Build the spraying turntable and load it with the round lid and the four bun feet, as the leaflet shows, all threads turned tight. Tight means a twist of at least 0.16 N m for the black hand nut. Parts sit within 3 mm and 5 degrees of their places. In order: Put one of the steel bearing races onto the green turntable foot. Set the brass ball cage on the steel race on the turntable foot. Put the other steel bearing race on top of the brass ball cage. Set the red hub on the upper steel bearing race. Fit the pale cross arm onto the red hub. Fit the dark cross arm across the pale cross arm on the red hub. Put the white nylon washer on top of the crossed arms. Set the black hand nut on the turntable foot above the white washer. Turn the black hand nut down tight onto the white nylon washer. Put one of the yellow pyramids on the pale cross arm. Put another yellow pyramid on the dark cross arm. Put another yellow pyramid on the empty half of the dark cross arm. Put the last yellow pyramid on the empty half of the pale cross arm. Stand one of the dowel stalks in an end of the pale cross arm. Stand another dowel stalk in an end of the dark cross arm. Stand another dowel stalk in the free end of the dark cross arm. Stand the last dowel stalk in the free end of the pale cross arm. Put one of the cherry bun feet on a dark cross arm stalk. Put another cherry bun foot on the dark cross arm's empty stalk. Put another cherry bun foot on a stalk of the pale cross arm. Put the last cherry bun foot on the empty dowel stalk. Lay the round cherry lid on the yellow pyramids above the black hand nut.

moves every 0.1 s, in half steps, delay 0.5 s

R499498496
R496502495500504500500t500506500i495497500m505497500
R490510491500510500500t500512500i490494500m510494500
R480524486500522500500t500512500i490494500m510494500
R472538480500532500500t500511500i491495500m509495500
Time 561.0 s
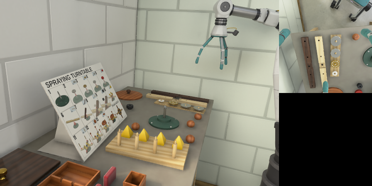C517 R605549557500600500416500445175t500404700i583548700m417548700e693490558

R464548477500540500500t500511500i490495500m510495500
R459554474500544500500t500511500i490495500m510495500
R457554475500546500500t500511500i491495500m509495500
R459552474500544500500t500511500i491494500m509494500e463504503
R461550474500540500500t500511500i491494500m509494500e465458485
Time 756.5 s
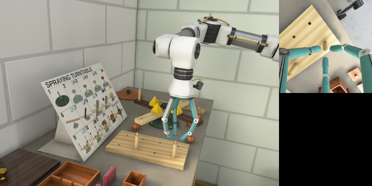C517 R537592422500600500506500400024t500482699i516509699m484509699e574505502

Rt500501500i498499500m502499500
Rt500503500i496498500m504498500
R501498498
Rt500503500i496498500m504498500
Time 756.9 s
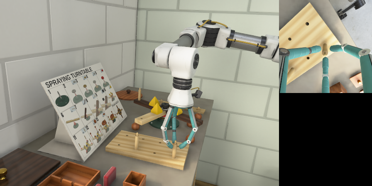C517 R537598422500600500506500400024t500482699i516509699m484509699e574508502

Rt500503500i496498500m504498500
Rt500503500i496498500m504498500
Rt500503500i496498500m504498500
Rt500500501i499499499m501499499
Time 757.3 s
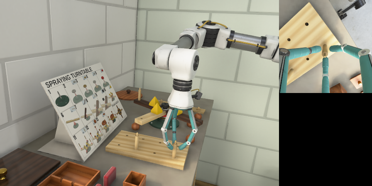C517 R538599422500600500506500400019t500484699i514508699m486508699e574508502

Rt500504498i494496497m506496497
Rt500507497i490494496m510494496
Rt500508497
Rt500507498
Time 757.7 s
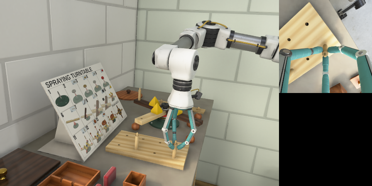C517 R538599422500600500506500400012t500487699i510506700m490506700e574508502

hold
hold
hold
hold
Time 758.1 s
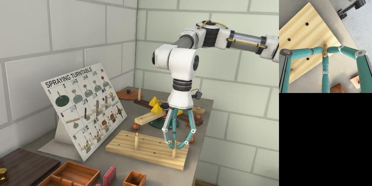C517 R537599422500600500506500400009t500487699i509505699m491505699e574508502

R501500498
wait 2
R501484498
R501466498
R503442503
R511426513
R526416541
R542416566
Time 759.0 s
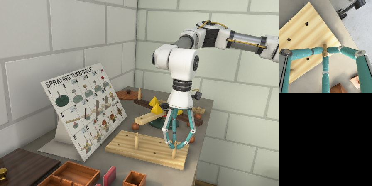C517 R537599422500600500506500400009t500488699i509505699m491505699e574508502

R557430593
R565448610
R570468620
R574482623
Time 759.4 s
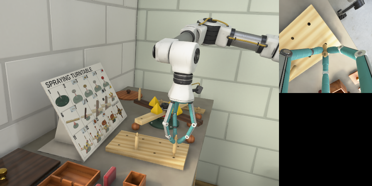C517 R538590424500600500506500400009t500488699i509505699m491505699e576503505

R575490623
R574494623
R573496618
R567498610e604508594
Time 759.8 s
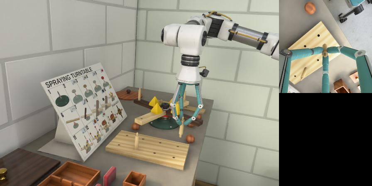C517 R546580438499600500506500400009t500488699i509505699m491505699e586497521

R556498590
R543498568
R527498539
hold
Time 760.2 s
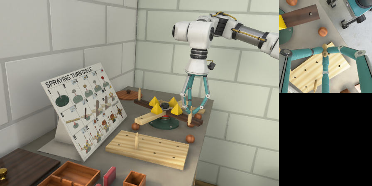C517 R557578456499600500506500400009t500488699i509505699m491505699e597498535

hold
Ri491496496m508494496
hold
hold
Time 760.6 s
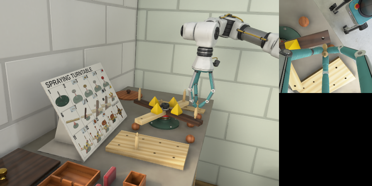C517 R567578473499600500506500400009t500488699i509505699m491505699e614499549

R503500497
R503502497
R503508497
R503514497
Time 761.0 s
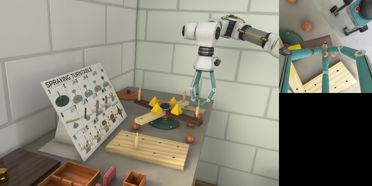C517 R567578475500600500506500400009t500488699i509505699m491505699e614499550

R503518497
R501520496
R501520498
R501518498
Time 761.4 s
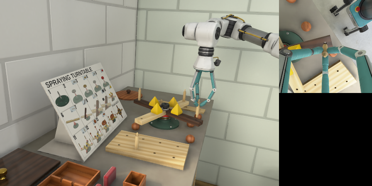C517 R568579475500600500506500400009t500488699i508505699m491505699e614499550

R502516499
R503512497
R501508496
hold
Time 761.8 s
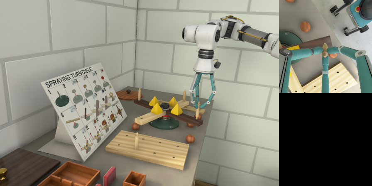C517 R568582475500600500506500400009t500488699i508505699m491505699e614501550

hold
hold
Ri492495497m509495497
hold
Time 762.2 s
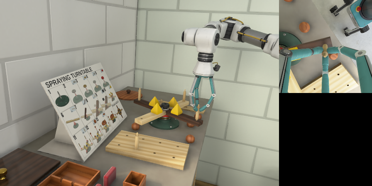C517 R568584475500600500506500400009t500488699i508505699m491505699e613502550

Rt500503499i496497499m505497499
Rt500499500i499500500m500499500
Ri500501500m499500500
Rt500499500i501501500m498501500
Rt500498500i502501500
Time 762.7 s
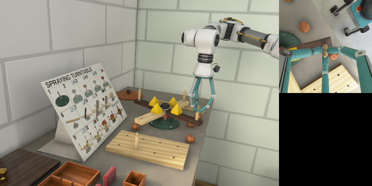C517 R568585475500600500506500400009t500488699i508505699m491505699e613502550

Rt500497500i503501500m498501500
Rt500497500i504502500m496502500
Ri504502500m496502500
Rt500499500i503502500m497502500
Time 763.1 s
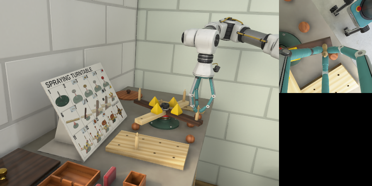C517 R568585475500600500506500400012t500486699i509506699m489506699e613502550

Ri502501500
Rt500499501
Ri501501500
hold
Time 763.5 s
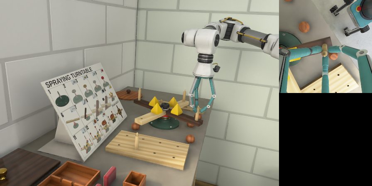C517 R568585475500600500506500400019t500483699i513508699m486507699e613502550

hold
R501478498
R499458496
R485434487
R468430474
R436452455e450472457
R410484437
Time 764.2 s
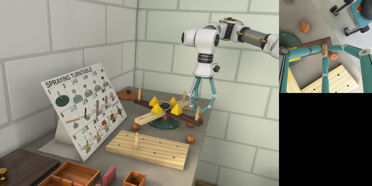C517 R568585475500600500506500400024t500481700i516510699m484509699e613502550

R392510428
R385524422
R383528421
R383528421
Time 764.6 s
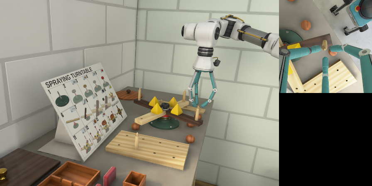C517 R565576473500600500506500400024t500481700i516510699m484509699e610498547

R381528421
R381528421
R382528419
R383528419
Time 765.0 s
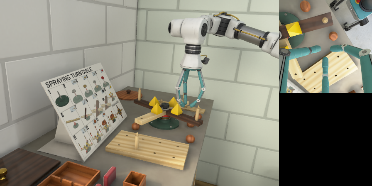C517 R548577462501600500506500400024t500481700i516510699m484509699e595498533

R389526423
R395526429
R414520443
R436516455
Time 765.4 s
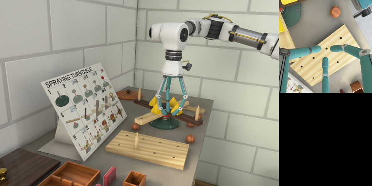C517 R529582450501600500506500400024t500481700i516510699m484509699e582503517

R462508473
hold
hold
hold
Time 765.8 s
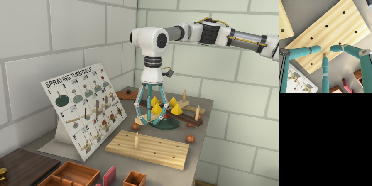C517 R513586439501600500506500400024t500481700i516510699m484509699e574506503

R501498498
hold
R501504498
R501518498
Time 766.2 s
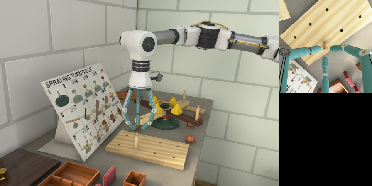C517 R504588434500600500506500400024t500481700i516510699m484509699e571509493

R502534499
R503546497
R503548497
R501544496
R501534498
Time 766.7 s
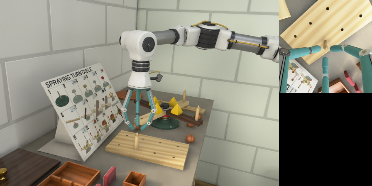C517 R504588434500600500506500400024t500481700i516510699m484509699e571510493

hold
hold
hold
Rt500506500i496498500m504498500
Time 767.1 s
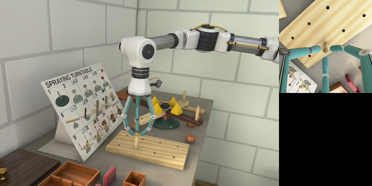C517 R504595434500600500506500400024t500481700i516510699m484509699e571514493

hold
Rt500506500i496498500m504498500
Rt500505500i496497500m504498500
Rt500504500m504498500
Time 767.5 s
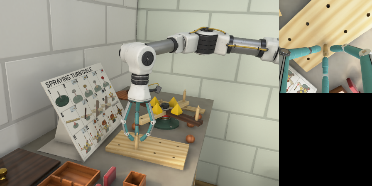C517 R504599434500600500506500400024t500481700i516510699m484509699e570515493

Ri496497500m504498500
Rt500504498i496498498m504498498
Rt500508497i491495496m509495496
Rt500509496i490494495m510494495
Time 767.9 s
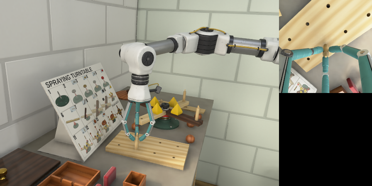C517 R504599434500600500506500400014t500488700i512508699m488507699e570515493

Ri490494496
hold
hold
R501482496
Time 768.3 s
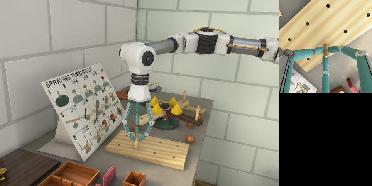C517 R504599434500600500506500400010t500490700i511506700m490506700e570515493

R502464499
R503440505
R505422520
R506414552
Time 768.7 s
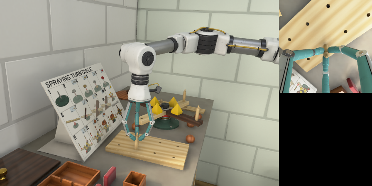C517 R504599434500600500506500400009t500491699i510506699m490506699e570515493

R510414584
R514430614
R515444631
R518462636
